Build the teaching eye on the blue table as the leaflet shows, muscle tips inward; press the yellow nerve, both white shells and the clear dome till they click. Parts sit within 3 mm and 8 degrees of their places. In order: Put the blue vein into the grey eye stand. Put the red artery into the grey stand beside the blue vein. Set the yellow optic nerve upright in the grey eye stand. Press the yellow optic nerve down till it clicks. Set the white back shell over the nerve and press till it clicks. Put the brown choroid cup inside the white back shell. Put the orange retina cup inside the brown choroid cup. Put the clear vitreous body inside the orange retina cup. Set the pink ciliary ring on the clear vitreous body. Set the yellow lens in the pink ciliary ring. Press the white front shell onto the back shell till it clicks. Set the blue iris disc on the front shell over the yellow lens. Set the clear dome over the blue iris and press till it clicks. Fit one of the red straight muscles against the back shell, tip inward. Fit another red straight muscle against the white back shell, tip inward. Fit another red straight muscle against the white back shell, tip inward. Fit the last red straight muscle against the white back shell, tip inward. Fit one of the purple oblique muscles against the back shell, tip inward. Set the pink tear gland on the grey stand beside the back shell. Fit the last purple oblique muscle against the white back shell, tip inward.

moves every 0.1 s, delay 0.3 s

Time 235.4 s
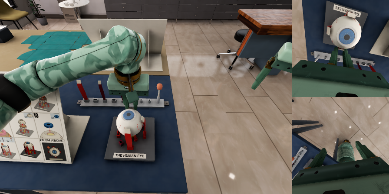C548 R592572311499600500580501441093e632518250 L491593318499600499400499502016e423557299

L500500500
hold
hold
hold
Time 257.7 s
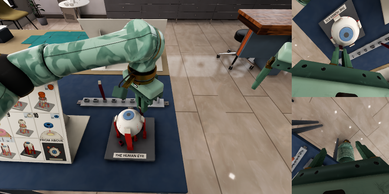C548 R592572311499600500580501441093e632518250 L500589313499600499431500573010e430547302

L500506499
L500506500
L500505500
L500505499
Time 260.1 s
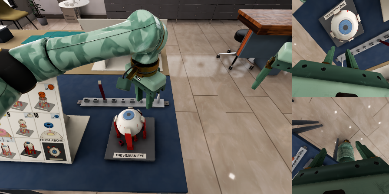C548 R592572311499600500580501441093e632518250 L503585319498600499429500571034e434544303

L521498541502489500500
L518502535502492500500
L511507522
L505510510
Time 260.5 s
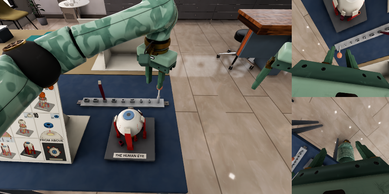C548 R592572311500600500580500441093e632518250 L512581337500600499418501558034e449540303

L501508504501499500500
L500504502
hold
hold
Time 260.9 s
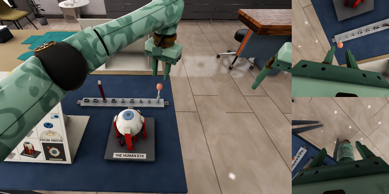C548 R592572311499600500581501441093e632518250 L517584347500600500414500552034e462541301

L500500499
hold
hold
L500501499500500500510
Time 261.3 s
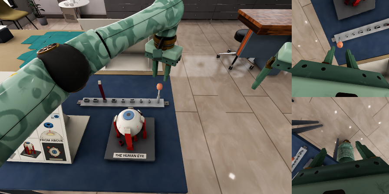C548 R592572311499600500580501441093e632518250 L517585347500600500414500551034e463541301

L500509498
L500518496
L500522497
L500521499
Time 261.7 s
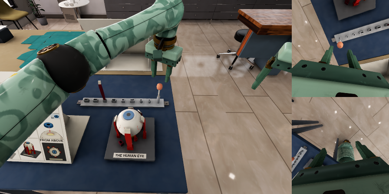C548 R592572311499600500580501441093e632518250 L517586347500600500414500551044e463541301

L500516499500500499500
L500511499
L499506499
L500503500
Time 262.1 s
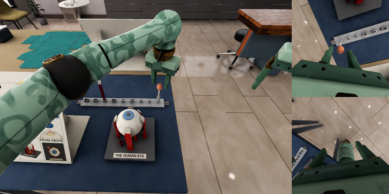C548 R592572311499600500580501441093e632518250 L517595346500600500414500551044e462547301

hold
hold
L499499499
hold
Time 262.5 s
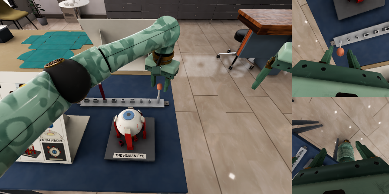C548 R592572311499600500580501441093e632518250 L517597346500600500414500551044e461549301

hold
L500499499500500500474
hold
hold
